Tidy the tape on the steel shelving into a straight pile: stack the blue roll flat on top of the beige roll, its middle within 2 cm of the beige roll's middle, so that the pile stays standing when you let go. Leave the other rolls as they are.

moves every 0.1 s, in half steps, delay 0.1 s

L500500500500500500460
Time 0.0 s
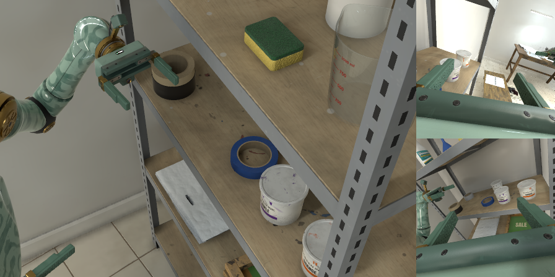C549 R455711360565507575573518435110e387743265 L472709460563507423423495437110e393763496

L508510499503498504460
L524526497508494511465
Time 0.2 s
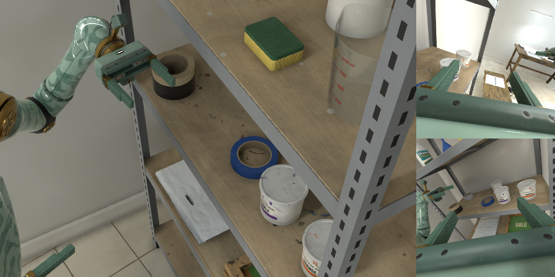C549 R455711360565507575573518435110e387743265 L473711460564509424424494436058e393763496

L544546496515488522500
L562564496520482532500
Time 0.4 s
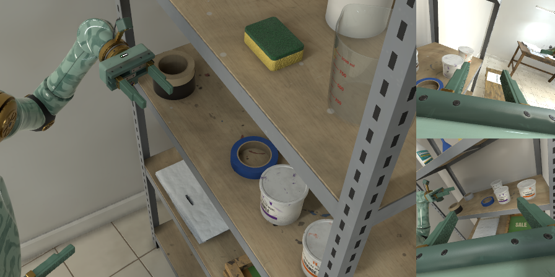C549 R455711360565507575573518435110e387743265 L477714459565516426426492433057e393761498

L570574496523478535500
L574576496525476537500
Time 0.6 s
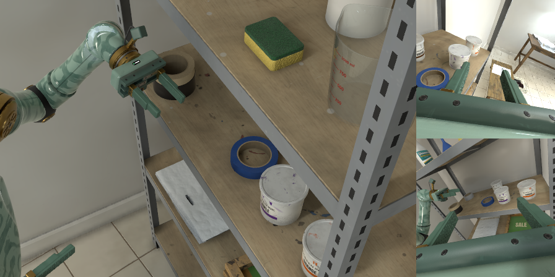C549 R455711360565507575573518435110e387743265 L487724459568534435434488425057e395756503

L574578498525474537500
L572578498525472535500
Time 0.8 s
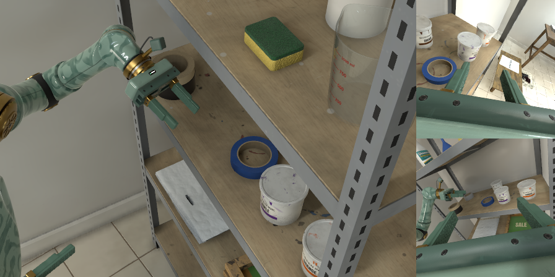C549 R455711360565507575573518435110e387743265 L495733458568549445443487419057e399749507

L570576496527472533500
L570576494527472533500
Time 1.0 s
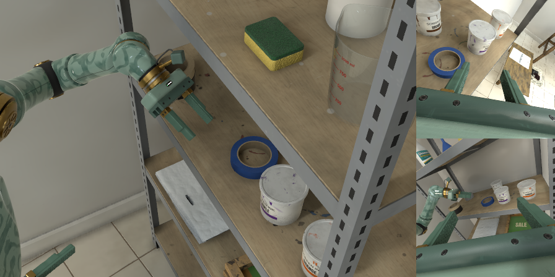C549 R455711360565507575573518435110e387743265 L500739458567558454450489414057e405742511

L564570495524474529500e579416515
L552562497519478524500e571428504
